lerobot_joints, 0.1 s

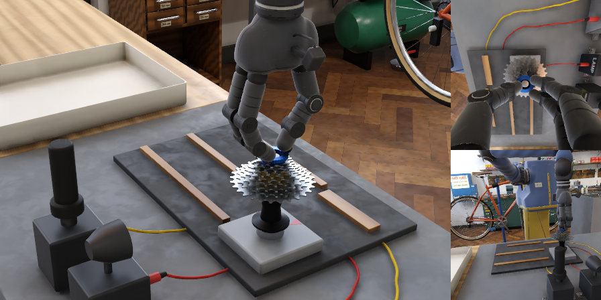R joints 110 28 -109 85 -82 18 157, 869 -167 181, 0 0 -100, 98 -20 0, 13, tips 0 -18 176, 15 17 178, -15 17 178. Torso joints 679. Camera 1470 461 630, -56 -68 -47, -78 63 1
{"j1.pos": 109.5, "j2.pos": 27.6, "j3.pos": -109.1, "j4.pos": 85.0, "j5.pos": -82.1, "j6.pos": 17.8, "j7.pos": 157.0, "grip.pos": 8, "thumb_x.pos": 0.0, "thumb_y.pos": -18.4, "thumb_z.pos": 176.4, "index_x.pos": 15.2, "index_y.pos": 16.9, "index_z.pos": 177.9, "middle_x.pos": -15.2, "middle_y.pos": 17.0, "middle_z.pos": 177.8, "t1.pos": 679.5}

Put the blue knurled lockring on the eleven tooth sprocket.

{"j1.pos": 110.1, "j2.pos": 27.4, "j3.pos": -110.3, "j4.pos": 85.2, "j5.pos": -81.1, "j6.pos": 18.5, "j7.pos": 153.3, "grip.pos": 7, "thumb_x.pos": 0.0, "thumb_y.pos": -19.9, "thumb_z.pos": 175.3, "index_x.pos": 15.2, "index_y.pos": 19.4, "index_z.pos": 177.4, "middle_x.pos": -15.2, "middle_y.pos": 19.5, "middle_z.pos": 177.3, "t1.pos": 680.5}
